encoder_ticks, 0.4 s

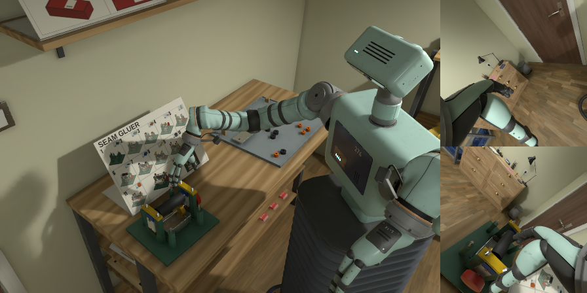R joints 39 42 -14 102 87 -100 31, 522 -221 195, -2 0 -100, 82 57 -1, 81, tips 12 -10 103, 20 89 104, 6 89 106. L joints 116 119 -71 128 136 -115 92, 318 391 476, 0 0 -100, -94 -34 0, 81, tips 13 10 103, 18 -89 104, 3 -90 105. Torso joints 309. Base. Camera 608 659 992, -18 -77 -61, -97 23 0
2489,2526,1886,3208,3043,905,2396,81,12,-10,103,20,89,104,6,89,106,3369,3405,1245,3501,3601,739,3089,81,13,10,103,18,-89,104,3,-90,105,309,0,0,2048

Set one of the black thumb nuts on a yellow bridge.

2458,2598,1934,3295,3123,859,2464,56,13,7,105,20,73,105,6,76,105,3369,3406,1246,3503,3601,738,3090,81,13,10,103,18,-89,104,3,-90,105,310,0,0,2048
